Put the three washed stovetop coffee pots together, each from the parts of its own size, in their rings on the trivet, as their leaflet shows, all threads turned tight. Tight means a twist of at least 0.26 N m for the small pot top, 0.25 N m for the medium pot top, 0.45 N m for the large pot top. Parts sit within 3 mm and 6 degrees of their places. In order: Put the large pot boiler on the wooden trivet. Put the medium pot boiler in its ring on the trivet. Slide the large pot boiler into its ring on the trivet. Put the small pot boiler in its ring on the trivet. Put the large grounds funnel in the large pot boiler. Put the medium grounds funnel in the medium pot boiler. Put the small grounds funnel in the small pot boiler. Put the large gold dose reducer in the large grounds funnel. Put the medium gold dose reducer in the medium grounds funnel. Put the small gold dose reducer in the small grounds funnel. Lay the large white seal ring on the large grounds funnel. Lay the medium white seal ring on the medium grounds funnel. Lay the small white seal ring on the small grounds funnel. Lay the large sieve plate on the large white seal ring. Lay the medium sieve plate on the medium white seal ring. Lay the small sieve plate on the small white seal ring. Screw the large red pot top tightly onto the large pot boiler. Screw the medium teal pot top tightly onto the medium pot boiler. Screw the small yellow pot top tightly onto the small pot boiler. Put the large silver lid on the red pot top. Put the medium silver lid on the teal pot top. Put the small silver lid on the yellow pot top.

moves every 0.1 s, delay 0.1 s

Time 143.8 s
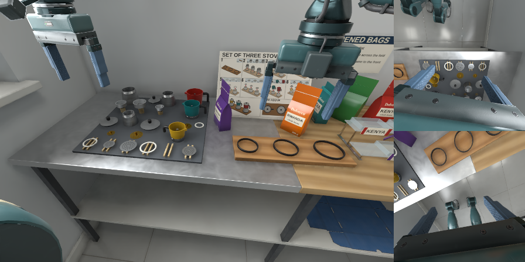C537 R550546335499600500594501466110e593504276 L434539354500600500406500533110e393497292 E519537

hold
R500498500 L500498500
R500492500e500492500 L500492500e500492500
R500484500e500483500 L500484500e500483500
R500477500e500478500 L500477500e500478500
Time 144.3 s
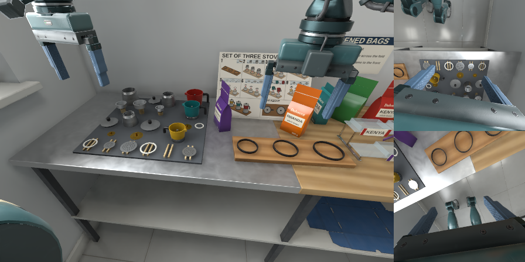C537 R550546335499600500594501466110e593505276 L434538354500600500406500533110e393498292 E519537

R500473500e499477500 L500473500e502476500
R500474500e499477500 L500474500e502477500
R500479500e500479500 L500478500e500479500
R500480500e500479500 L500480500e500480500
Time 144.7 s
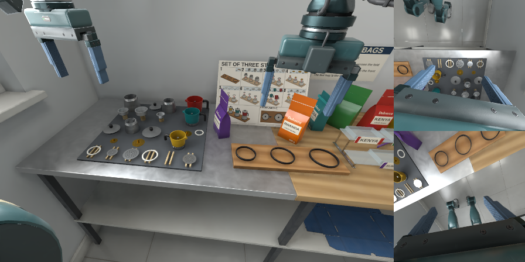C537 R550545335499600500594501466110e593504276 L434537354500600500406500533110e394496292 E519537

R500480500e500480500 L500481500e500480500
R500481500e500480500 L500481500e500480500
R500481500e500480500 L500481500e500480500
R500483500e501481500 L500483500e499481500
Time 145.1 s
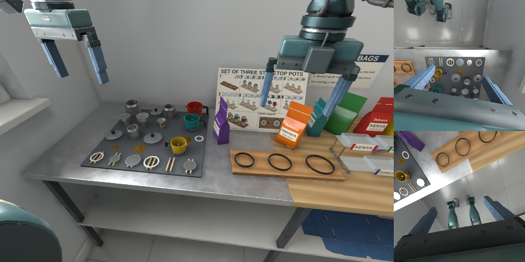C537 R550545335499600500594501466110e593505276 L434537354500600500406500533110e394497292 E519537

R500489500e502485500 L500489500e498485500
hold
hold
hold
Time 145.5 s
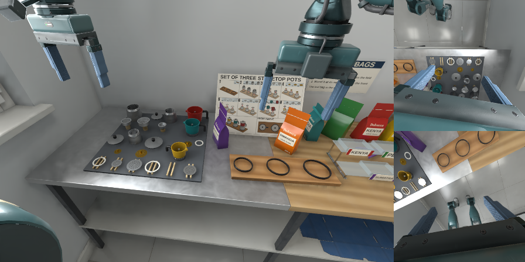C537 R550547335499600500594501466110e593504276 L434539354500600500406500533110e393497292 E519537

hold
hold
B500501499
B500503495
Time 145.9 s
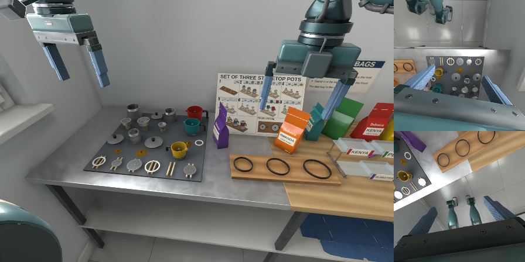C537 R550546335499600500594501466110e593504276 L434538354500600500406500533110e393497292 E519537

B500507489
B500512483
B500516477
B500520471
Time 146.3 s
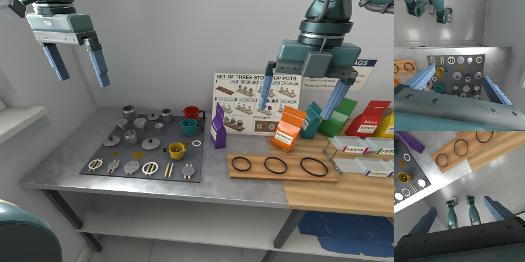C537 R550546335499600500594501466110e593504276 L434538354500600500406500533110e393497291 E519537

B501523466
B501526462
B501529457
B501532453
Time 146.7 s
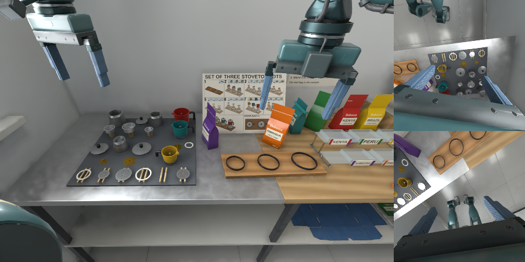C537 R550546335499600500594501466110e594504277 L434538354500600500406500533110e394497290 E519537

B501535450
B501536447
B501537445
B502538444
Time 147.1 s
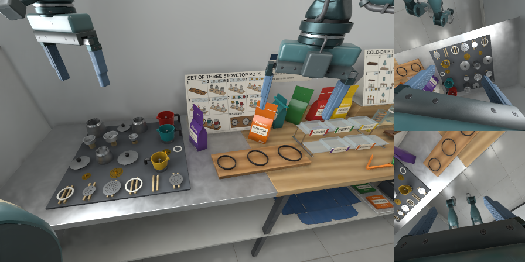C537 R550546335499600500594501466110e593504276 L434538354500600500406500533110e393497292 E519537

B502539443
B502539443
B501538444
B501537445
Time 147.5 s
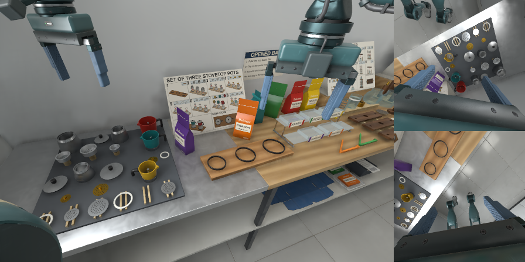C537 R550546335499600500594501466110e593504276 L434538354500600500406500533110e393497292 E519537

B501536447
B502534450
B501532453
B501529457
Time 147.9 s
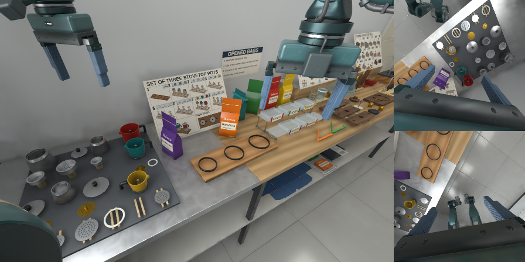C537 R550546335499600500594501466110e594504277 L434538354500600500406500533110e394497289 E519537

B501526461
B501523466
B500520471
B500516477
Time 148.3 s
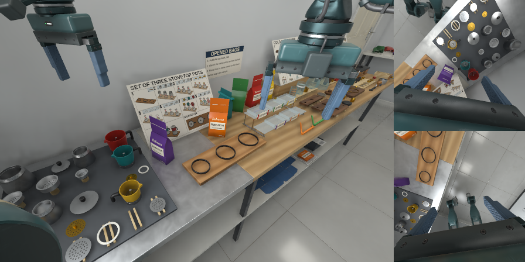C537 R550546335499600500594501466110e594504276 L434538354500600500406500533110e394497290 E519537

B500512483
B500507489
hold
hold
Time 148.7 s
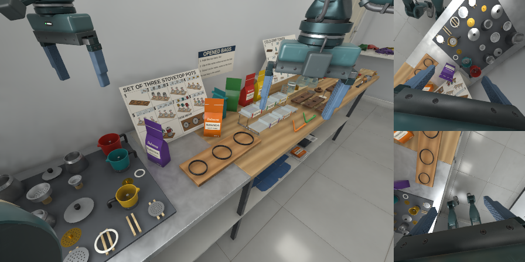C537 R550546335499600500594501466110e593504276 L434538354500600500406500533110e393497291 E519537

hold
hold
hold
E506502
E526511
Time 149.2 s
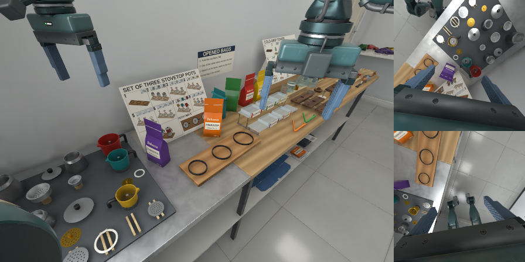C537 R550546335499600500594501466110e593504276 L434538354500600500406500533110e393497292 E519537

E556523
E582533
E590536
E575530
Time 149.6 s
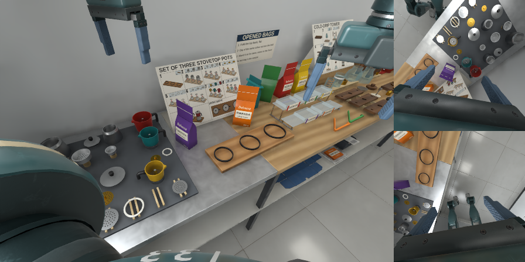C543 R577545318500600501581501441110e601502248 L471537368500600500419500559110e414495321 E536543

hold
hold
hold
hold
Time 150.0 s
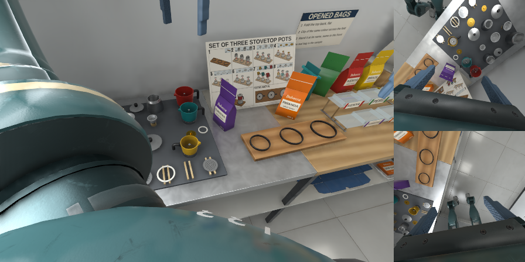C547 R589544305500600501570501429110e602501233 L492536372500600500429500571110e429494333 E545547

hold
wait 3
L500501502501500500500
L499502505502500499500
L499504508503500499500
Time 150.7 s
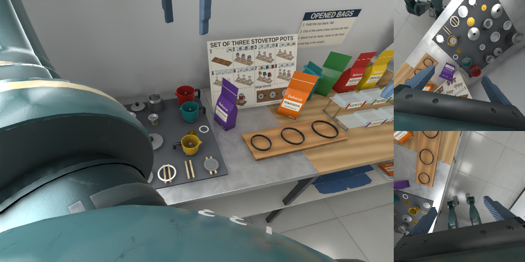C547 R589544305500600501570501429110e602501233 L492536372500600501429500571110e429494334 E545547

L498506511505500499500e497500498
L497509516507500498500e495499496
L497509519509501497500e493501496
L496510523510501497500e492503497
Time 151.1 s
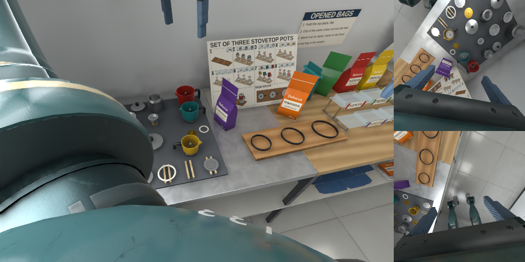C547 R589544305500600501570501429110e602501233 L491539379503599511430495571110e426495333 E545547

L495511526512502497500e492503497
L494512528513503497500e490504496
L493513530515504497500e489505496
L492513531516505498500e489505496
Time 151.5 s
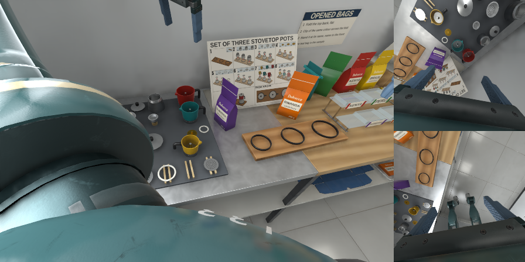C547 R589544305500600501570501429110e602501233 L489544389508596526432486572110e424496332 E545547

L492512531517507498500e488506496
L493512531517509498500e487507495
L494513529518511498500e487508495
L497513526519513498500e486509494
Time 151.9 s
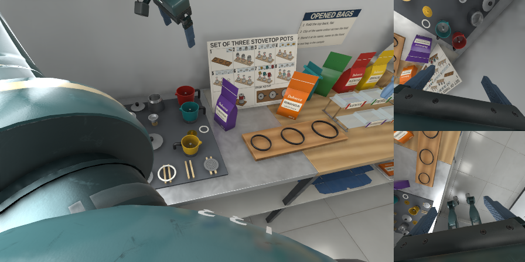C547 R589544305500600501570501429110e602501233 L485550404517585551441467574110e417500329 E545547

L500513521519515498500e486510495
L503513516519518499500e486511495
L508512510520521499500e487511495
L512506506522523500500e487511494
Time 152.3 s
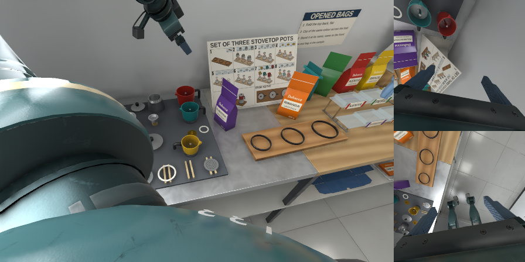C547 R589544305500600501570501429110e602501233 L487556411534567566460447575110e412504327 E545547

L515491505526526502500e487510493
L515473505532528505500e488508492
L514459503538529508500e489506491
L512452499541528511500e489505490
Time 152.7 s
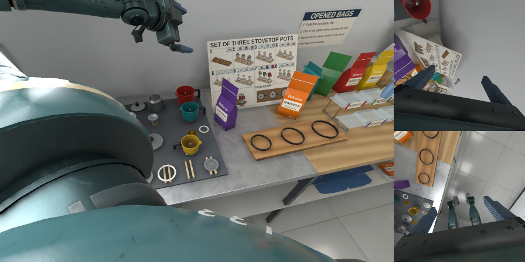C547 R589544305500600501570501429110e602501233 L493546413560538571493415552110e407508324 E545547

L509452493541527514500
L507458486541527516500
L504468480540526518500
L502480475539526520500e489509491
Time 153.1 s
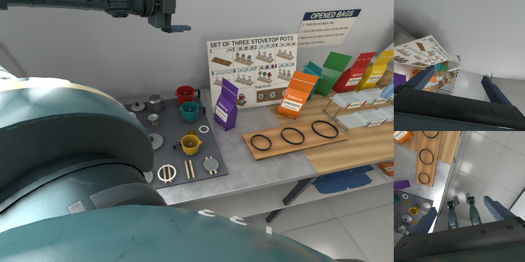C547 R589544305500600501570501429110e602501233 L496529407581515557524403491110e403508320 E545547

L498491472537525523500e490510492
L494503470535524524500e491508491
L488513472532524525500e492507491
L483521474530523527500e492508492
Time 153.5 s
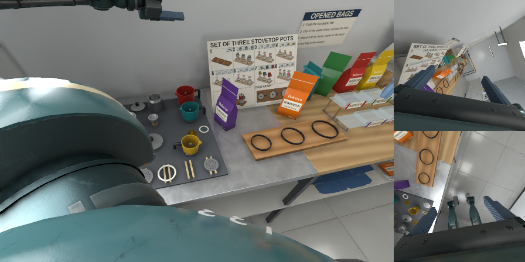C547 R589544305500600501570501429110e602501233 L493529395592521533539435434110e399512316 E545547

L477528477527522528500e492508492
L470533481524521529500e493507492
L464537484520520530500e494508493
L459537488517519529500e494509494
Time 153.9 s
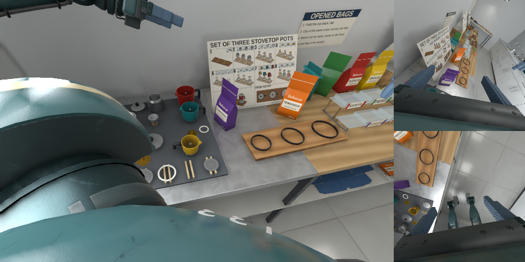C547 R589544305500600501570501429110e602501233 L483540387587546519532476409110e396515313 E545547

L455536491514517529500e494508494
L452535492511516528500e495507494
L449532494509514527500e496508496
L449528495506512526500e496508496
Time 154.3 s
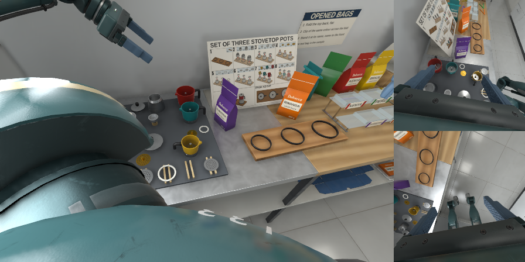C547 R589544305500600501570501429110e602501233 L463556383565575511511504401110e394518310 E545547

L449524495504510525500e496508496
L450521495502509524500e497507497
L452517495501508522500e497506496
L456513495500507519500e497506496
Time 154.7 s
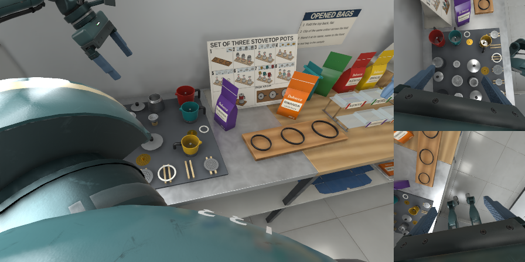C547 R589544305500600501570501429110e602501233 L441565380537593507493511401110e392522308 E545547

L459510495499505517500e498506498
L464508495498504516500e498506498
L469506495498503514500e499504500
L474504495498503511500e499503499
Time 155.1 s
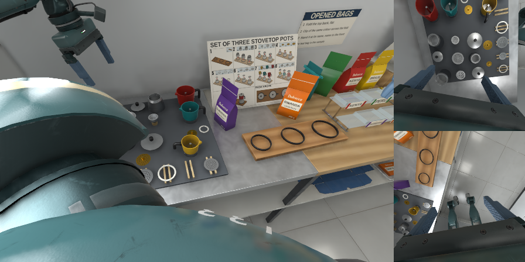C547 R589544305500600501570501429110e602501233 L424569378514599504482506402110e391525306 E545547

L478502495498502509500e499503499
L483501496498501507500e499503499
L488501498499500505500e500502501
L493501499499500503500
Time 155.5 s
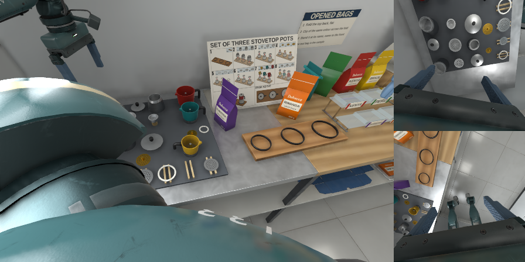C547 R589544305500600501570501429110e602501233 L416570376502600501480501402110e390526306 E545547

hold
hold
hold
L497502507
L493506515
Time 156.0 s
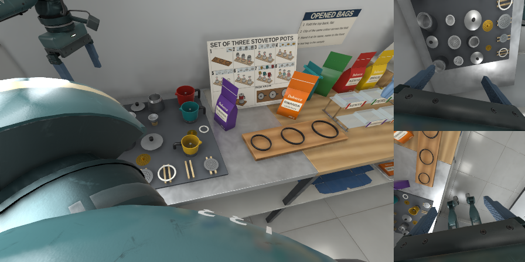C547 R589544305500600501570501429110e602501233 L414570376500600500480500402110e390526306 E545547

L489517524
L486528531
L484536533
L484540533501501501471
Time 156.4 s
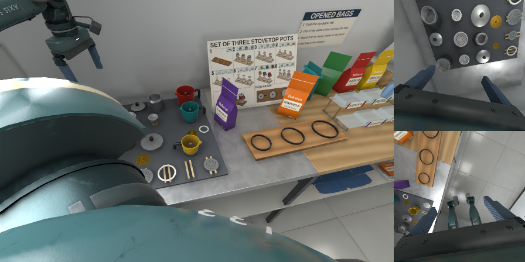C547 R589544305500600501570501429110e602501233 L410577385500600500480500402110e393528313 E545547

L485542532
L486543530
L488540524
L491536518
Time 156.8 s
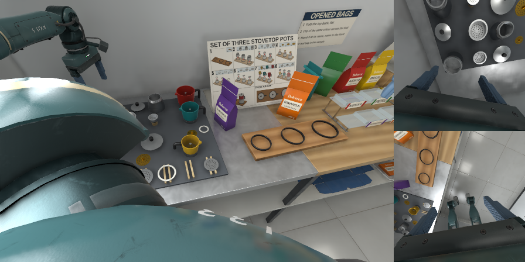C547 R589544305500600501570501429110e602501233 L403597400500600500479500402086e400534327 E545547

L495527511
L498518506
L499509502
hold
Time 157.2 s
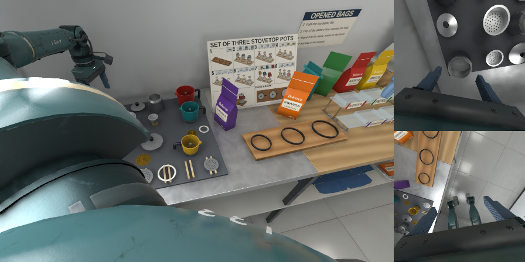C547 R589544305500600501570501429110e602501233 L401607404500600500479500402081e404536331 E545547

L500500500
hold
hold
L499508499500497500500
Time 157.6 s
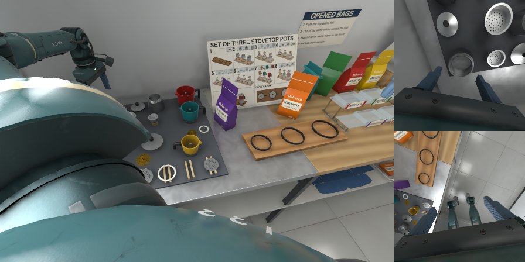C547 R589544305500600501570501429110e602501233 L401607404500600500479500402081e404536331 E545547

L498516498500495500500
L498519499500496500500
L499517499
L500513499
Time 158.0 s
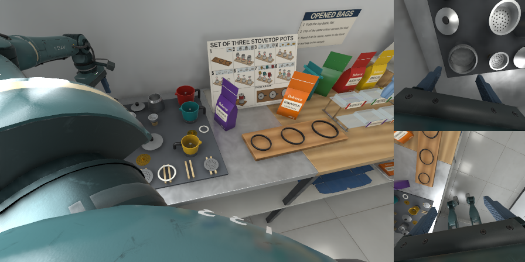C547 R589544305500600501570501429110e602501233 L400614404500600500484500401081e405537332 E545547

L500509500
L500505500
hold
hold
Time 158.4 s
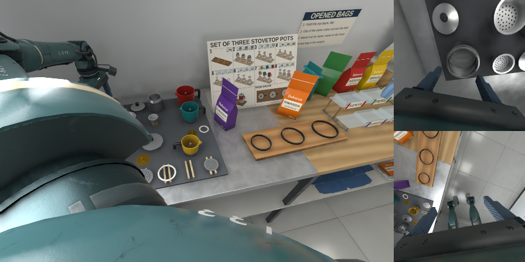C547 R589544305500600501570501429110e602501233 L400617403500600500484500401081e405537332 E545547

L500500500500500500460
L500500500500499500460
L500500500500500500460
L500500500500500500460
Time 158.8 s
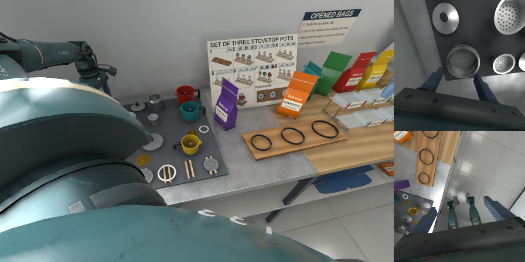C547 R589544305500600501570501429110e602501233 L400617403500600500484500401067e405537332 E545547

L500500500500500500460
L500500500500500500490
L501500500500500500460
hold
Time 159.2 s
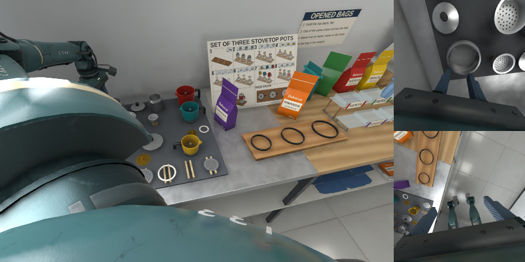C547 R589544305500600501570501429110e602501233 L400617403500600500484500401040e405537332 E545547

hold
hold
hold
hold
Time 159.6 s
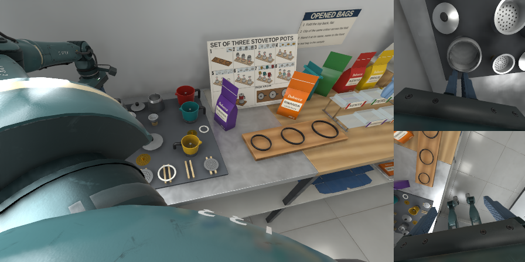C547 R589544305500600501570501429110e602501233 L400617403500600500484500401007e405537332 E545547

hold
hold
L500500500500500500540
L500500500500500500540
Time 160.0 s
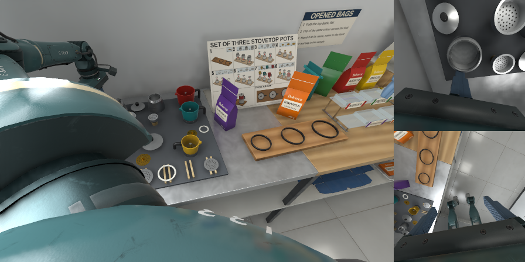C547 R589544305500600501570501429110e602501233 L400617403500600500484500401000e405537332 E545547

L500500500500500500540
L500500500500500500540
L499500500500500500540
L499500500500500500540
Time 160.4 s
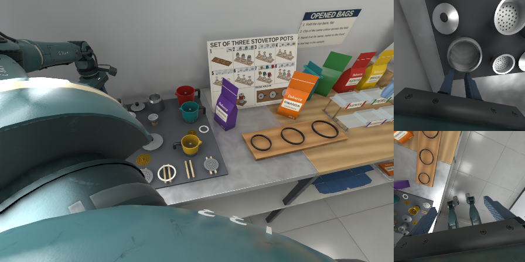C547 R589544305500600501570501429110e602501233 L400617403500600500484500401034e405537332 E545547

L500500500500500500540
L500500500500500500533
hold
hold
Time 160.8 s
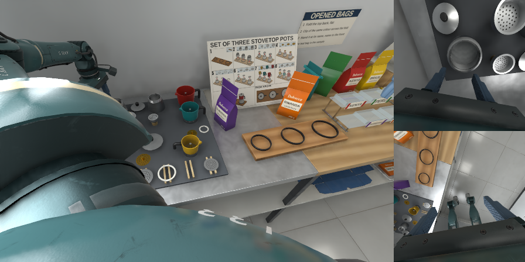C547 R589544305500600501570501429110e602501233 L400617403500600500484500401066e405537332 E545547

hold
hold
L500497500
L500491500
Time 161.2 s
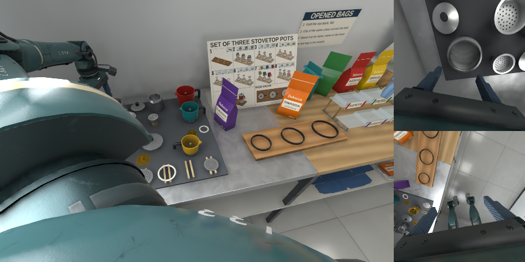C547 R589544305500600501570501429110e602501233 L400617403500600500484500401081e405537332 E545547

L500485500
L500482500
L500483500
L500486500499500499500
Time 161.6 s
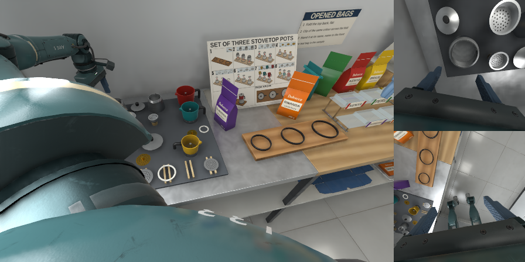C547 R589544305500600501570501429110e602501233 L400610403500600500484500401081e404536331 E545547

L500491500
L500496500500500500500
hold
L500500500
